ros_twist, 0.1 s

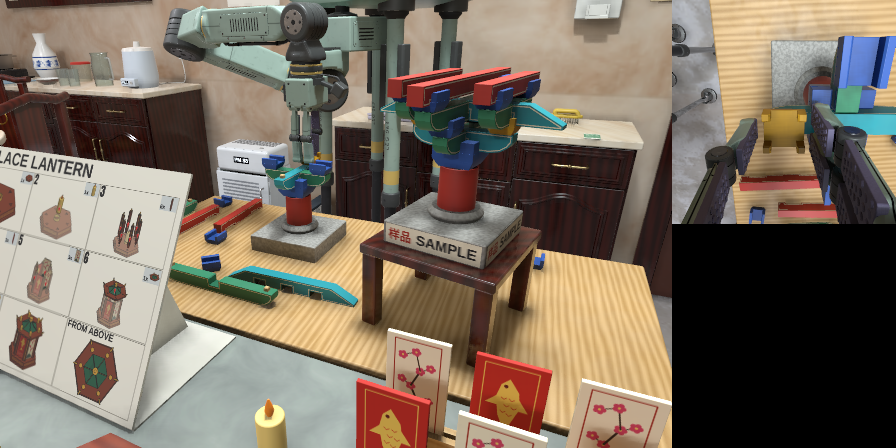R 472 231 187, -1 0 -100, 93 37 -1, 44. Base. Camera 1069 962 421, -62 -68 -39, -73 68 -2

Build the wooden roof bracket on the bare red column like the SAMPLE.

twist: {linear: {x: 0.069, y: -0.039, z: 0.153}, angular: {x: 0.00, y: 0.00, z: 0.00}}
gripper: {position: 0.044}
cmd_vel: {linear: {x: 0.000, y: 0.000}, angular: {z: 0.00}}
